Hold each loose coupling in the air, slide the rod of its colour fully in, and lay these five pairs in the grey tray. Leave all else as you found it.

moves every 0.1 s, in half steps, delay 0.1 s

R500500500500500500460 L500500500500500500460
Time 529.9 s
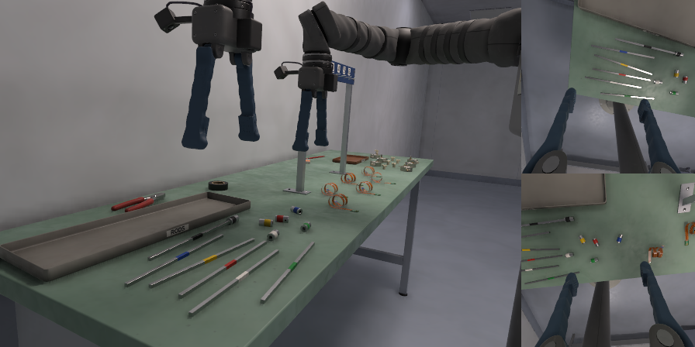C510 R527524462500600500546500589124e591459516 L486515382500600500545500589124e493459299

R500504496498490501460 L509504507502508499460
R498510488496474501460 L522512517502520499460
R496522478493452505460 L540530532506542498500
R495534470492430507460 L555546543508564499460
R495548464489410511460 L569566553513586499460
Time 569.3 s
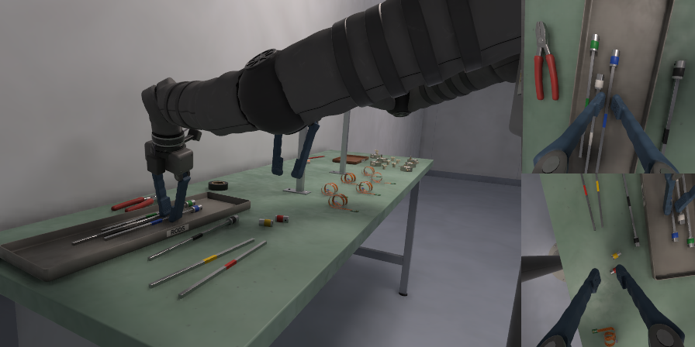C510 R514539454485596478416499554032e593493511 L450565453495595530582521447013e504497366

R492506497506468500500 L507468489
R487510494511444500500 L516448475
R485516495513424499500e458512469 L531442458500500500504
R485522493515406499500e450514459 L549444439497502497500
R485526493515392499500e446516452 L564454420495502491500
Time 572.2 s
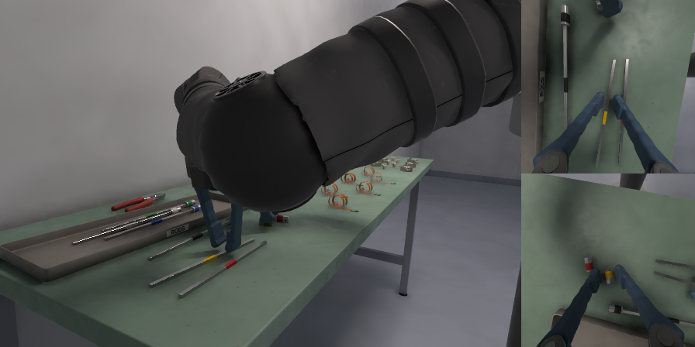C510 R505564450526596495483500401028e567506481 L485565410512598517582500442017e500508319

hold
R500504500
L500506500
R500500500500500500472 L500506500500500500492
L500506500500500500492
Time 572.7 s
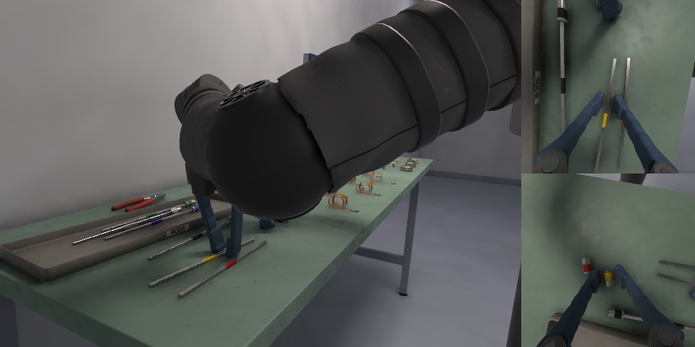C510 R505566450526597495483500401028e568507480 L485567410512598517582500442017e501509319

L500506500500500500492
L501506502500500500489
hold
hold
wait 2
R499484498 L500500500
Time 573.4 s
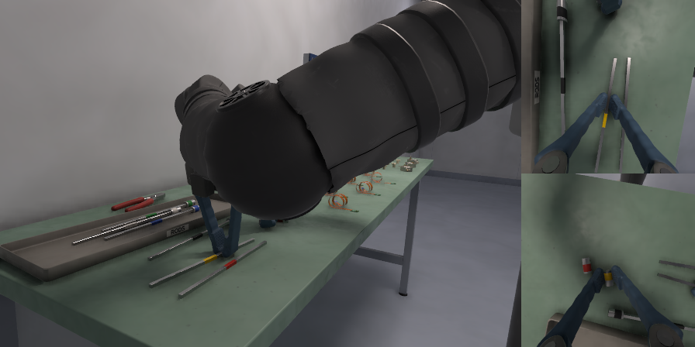C510 R505566450526597495483500401015e568507480 L485567410512598517582500442004e501509319

R500466496501504502500 L500494500
R500450489504524505500 L500486500
R500448483507552506500 L501478502
R499454479508584510500 L501470502
R498464477509606512500e523482543 L501466502
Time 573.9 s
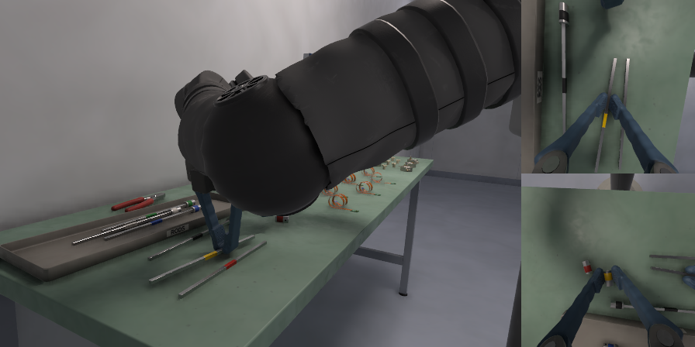C510 R505559448522597494466502406015e568503484 L485565410512598517582500442005e500509319

R500472477507620512500e530492544 L503464501
R500478477504626509500e533496541 L503464503
R499482479497628508500 L504464505500498500500
R497486480494628507500 L505462507
R497488480489628504500 L508464510500496500500
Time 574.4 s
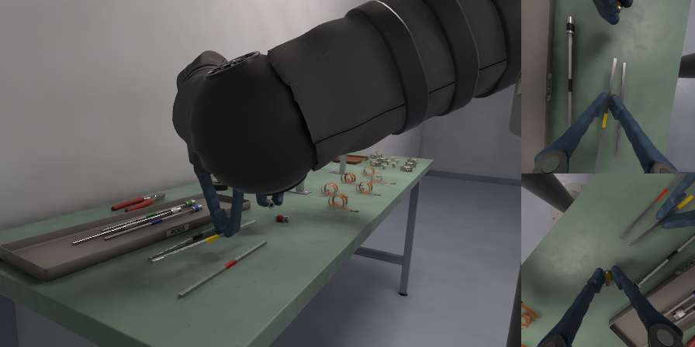C510 R505553444504599486406499467015e573500493 L486557411511598517582500443005e498505319

R499488479484624504500 L510464515499496498500
R500490483484608502500e533508526 L514470520499496498500
R501492487483588500500 L516476524498496501500
R500494489487560499500 L515486522
R499496492491536499500 L513492518
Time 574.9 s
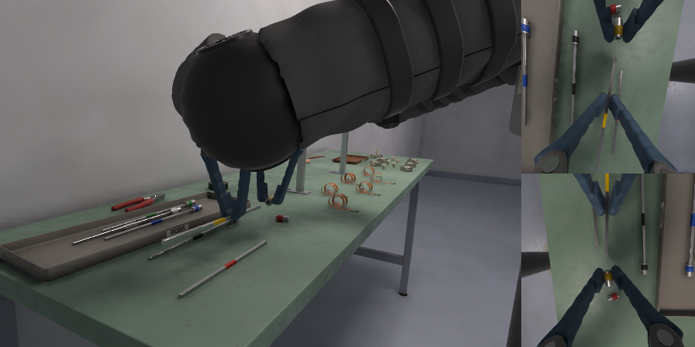C510 R505551440488597479411499545015e581501499 L488551414511598517584500445005e496501322

R498498494
hold
hold
hold
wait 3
R496500491501500502500
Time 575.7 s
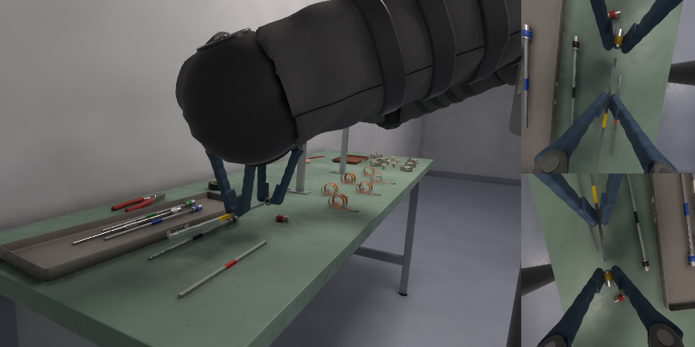C510 R504551439486597478416500555015e582501500 L490550416511598517584500445005e496500324

R492500484501500504500
R490500478
R488500481
R488500481
R489500483
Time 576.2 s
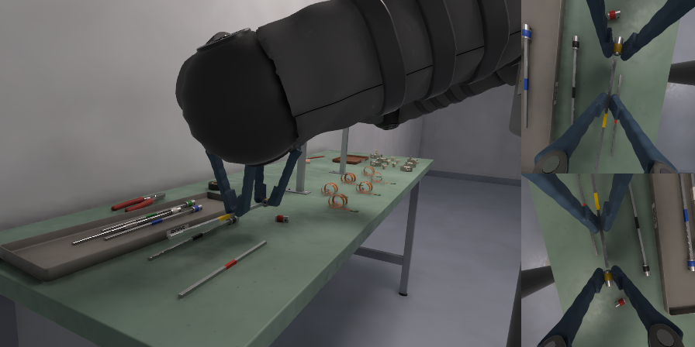C510 R503551436484596479416498555015e580502498 L490550416511598517584500445005e496500324

R491498488
R495498493
hold
hold
L505500507
R500500500 L507500512
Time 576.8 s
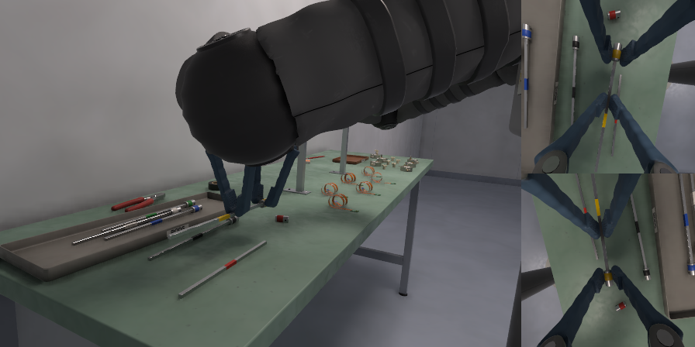C510 R501551434484596479416498555015e578501497 L489550416511598517584500445005e496500324

L511500517
L510500515
L509500514
L508500510
L505498507
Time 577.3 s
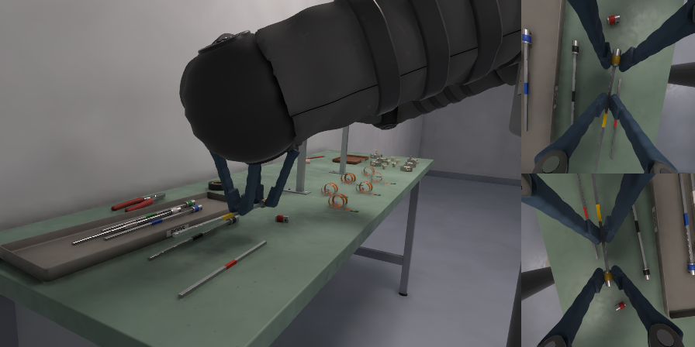C510 R501551434484597479416498555015e578501497 L491550419510598516584500445005e496500326

hold
hold
L502500499
L498500494e504510494
Le503510492
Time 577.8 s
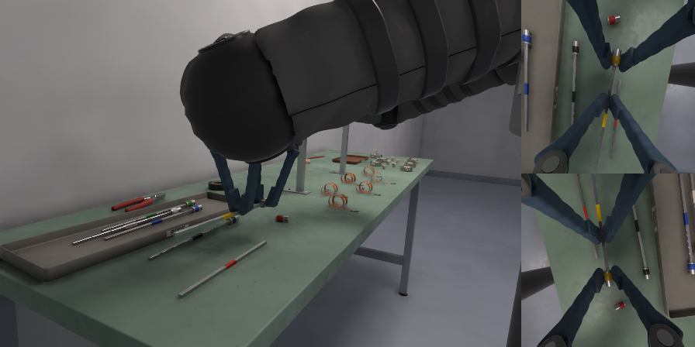C510 R501551434484597479416498555015e578501497 L491550419510598516584500445005e495500327

hold
hold
L499498498500500500500
hold
hold
hold
R501500502500500500517
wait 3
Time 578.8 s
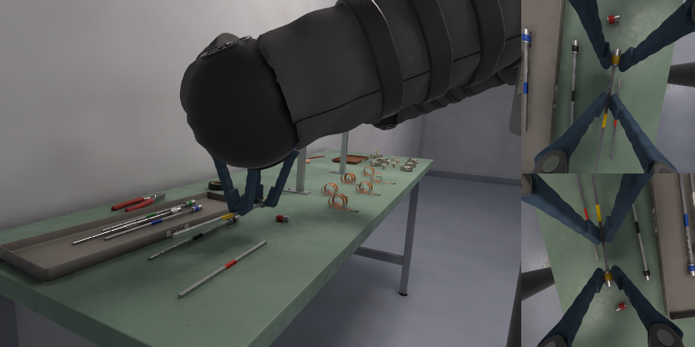C510 R501551434484596478416498555015e578501497 L491550418511598517584500445005e496501326

hold
hold
R500498500
R508486510
R515470522 L499500503
R524454534 L492500507
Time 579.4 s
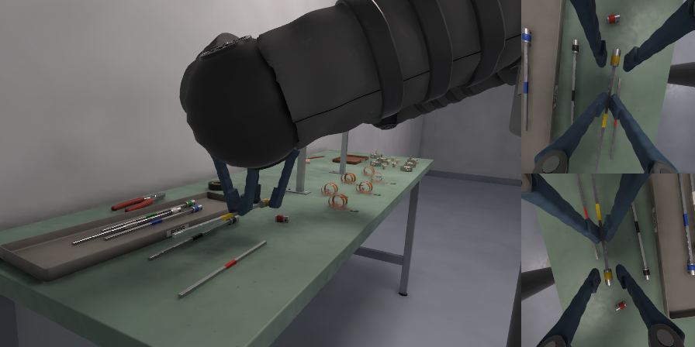C510 R502550434484596479416498555032e578501497 L491550418511598517584500445005e496501326

R528446541 L482500513503500501500
R525452538 L467498521504500505500
R520462529 L454498530505500509500
R512478515 L439500542509500512500
L423500551510500515500
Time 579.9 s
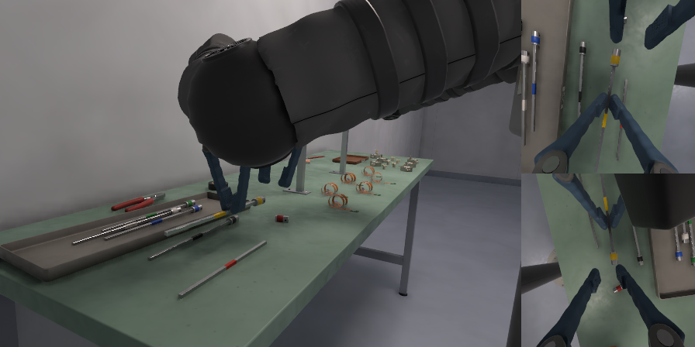C510 R507541442484596479416498555032e583495504 L486550421509598518584503445005e496501329

L411504557513500518500
R501500502 L404506562515498522500
L401514565517498521500
L401522565517498521500
L407534559513500518500
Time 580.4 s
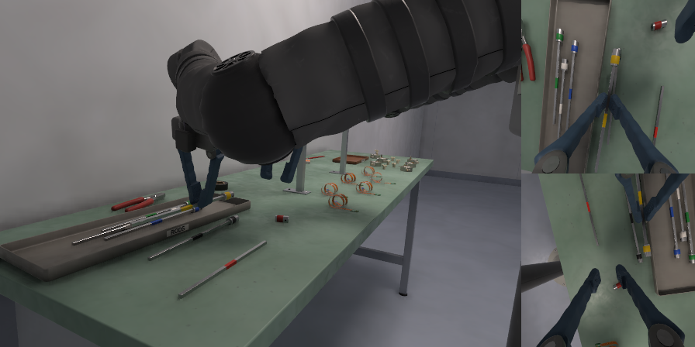C510 R507539443484596479416498555032e583494505 L468551434498596527583517446005e497502339

L419544552510500515500
L441548537
L461546526
L477538513
L488530507
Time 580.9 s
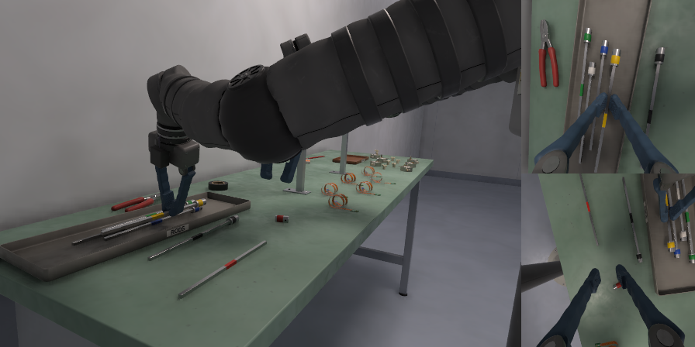C510 R507539443484596479416498555032e583494505 L453560444490594533581527447005e500504350

L495520504
L498514501500500500510
L500506500500500500507
L500504500
hold
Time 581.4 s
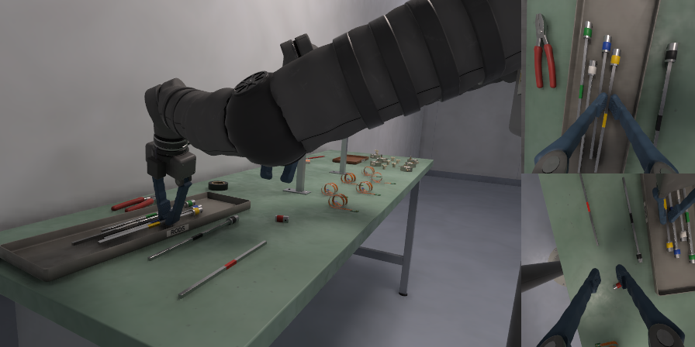C510 R507539443484596479416498555032e583494505 L451564445490594533581527448009e501505352

hold
L500500500
hold
hold
hold
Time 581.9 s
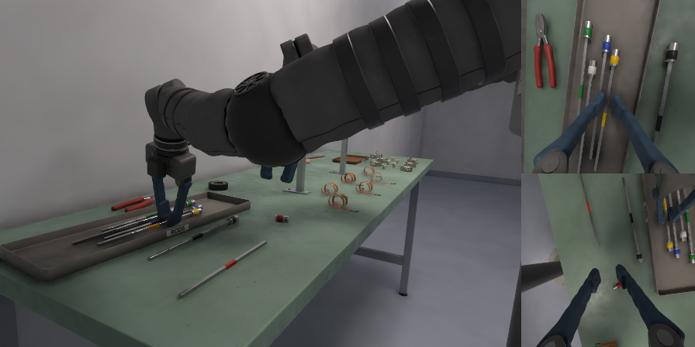C510 R507539443484596479416498555032e583494505 L451564445490594533581527448013e501505352

hold
hold
R501504508500512500500 L504482494
R504508516501526497500e508504505 L512462487500500500504
R505514526502544495500 L530442467
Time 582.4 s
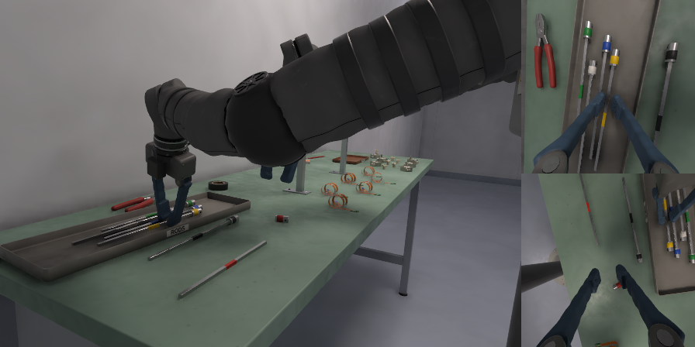C510 R507539443484596479417498556032e584494505 L451564445490594533581527448013e501505352

R508518531502556495500 L551434449497498497500
R507524536502570495500 L577442426495498491500
R509528540503578497496 L597456412490496485500
R509532540501584497500 L610478401488496479500
R508534538502586499500 L617492398486494475500
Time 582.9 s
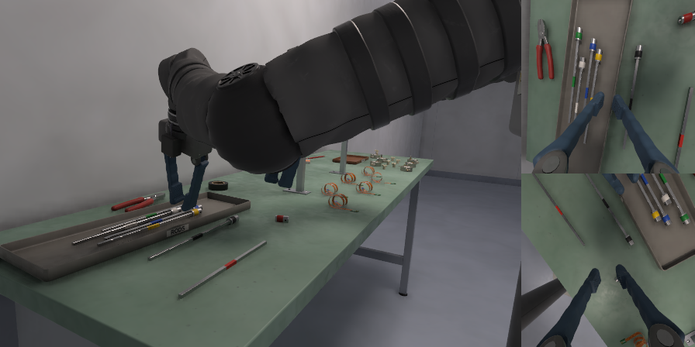C510 R509543449480597488447500585032e587493508 L463552433491595531582524449017e498505336

R508538538501586502500e515510507 L619508397483494472500
R507540536500584504500 L618520400483494472500
R507542529498572505500 L600530413484494476500
R505540524500556504500 L579534432487496483500
R504534516500534504500 L550532457491498488500
